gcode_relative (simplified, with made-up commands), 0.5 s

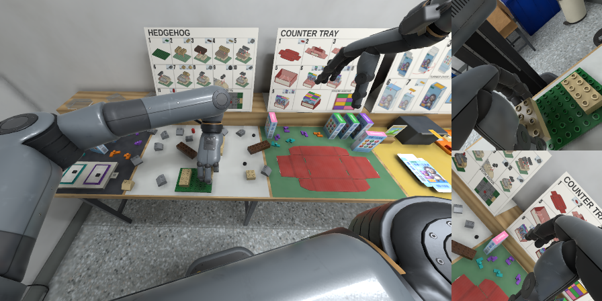R 400 -377 306, 0 0 -100, 100 1 0, 96, tips 17 -13 122, 29 106 123, 6 107 125, -18 107 121. L 405 -26 64, 1 0 -100, 95 -30 1, 58, tips 16 -9 124, 27 -83 125, 6 -84 124, -13 -41 60. Head -14 51. Camera 124 -18 499, 61 -15 -77, -24 -97 0

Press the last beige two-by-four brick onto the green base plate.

T1 G91 G1 X0.3 Y0.4 Z0.0
T2 G91 G1 X4.0 Y33.3 Z-17.9 A-0.1 B0.0 C1.3 S43.7
T2 M100 (ring) -0.1 -1.4 -2.6
